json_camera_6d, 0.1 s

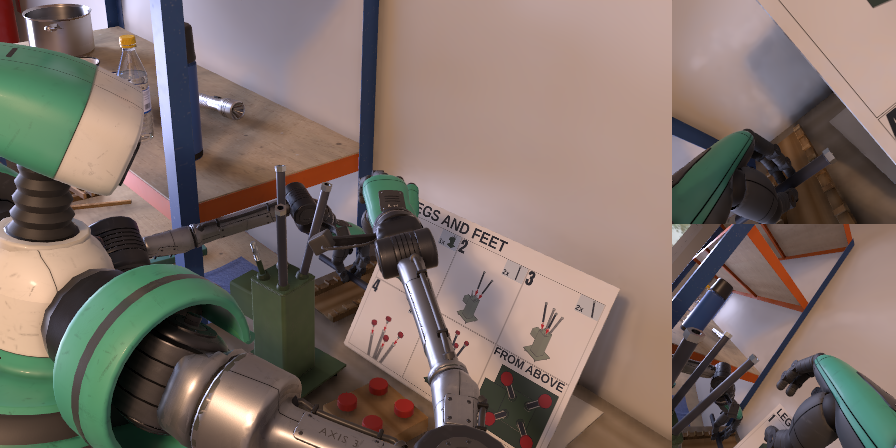R 50 -11 1169, -10 28 96, -1 -96 28, 44, tips 15 17 124, 24 76 125, 6 76 125, -10 40 67, -21 39 60. L 29 97 1559, 2 85 53, -78 35 -53, 10, tips 15 -33 124, 23 -58 126, 6 -58 125, -10 -41 57, -21 -40 52. Base. Camera 897, 1 -88 -48
{"right": {"position": [0.050, -0.011, 1.169], "rotation": [-0.995, -0.020, -0.099, -0.008, -0.960, 0.279], "gripper": 0.044, "thumb": [0.015, 0.017, 0.124], "index": [0.024, 0.076, 0.125], "middle": [0.006, 0.076, 0.125], "ring": [-0.010, 0.040, 0.067], "little": [-0.021, 0.039, 0.060]}, "left": {"position": [0.029, 0.097, 1.559], "rotation": [0.631, 0.403, -0.662, -0.775, 0.348, -0.527], "gripper": 0.010, "thumb": [0.015, -0.033, 0.124], "index": [0.023, -0.058, 0.126], "middle": [0.006, -0.058, 0.125], "ring": [-0.010, -0.041, 0.057], "little": [-0.021, -0.040, 0.052]}, "base": [0.000, 0.000, 0.000]}

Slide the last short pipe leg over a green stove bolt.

{"right": {"position": [0.050, -0.011, 1.169], "rotation": [-0.995, -0.020, -0.099, -0.008, -0.960, 0.279], "gripper": 0.044, "thumb": [0.015, 0.017, 0.124], "index": [0.024, 0.076, 0.125], "middle": [0.006, 0.077, 0.125], "ring": [-0.010, 0.041, 0.066], "little": [-0.021, 0.039, 0.059]}, "left": {"position": [0.029, 0.090, 1.556], "rotation": [0.645, 0.386, -0.659, -0.763, 0.366, -0.533], "gripper": 0.000, "thumb": [0.016, -0.042, 0.121], "index": [0.023, -0.053, 0.124], "middle": [0.006, -0.054, 0.124], "ring": [-0.011, -0.042, 0.056], "little": [-0.021, -0.041, 0.051]}, "base": [0.000, 0.000, 0.000]}
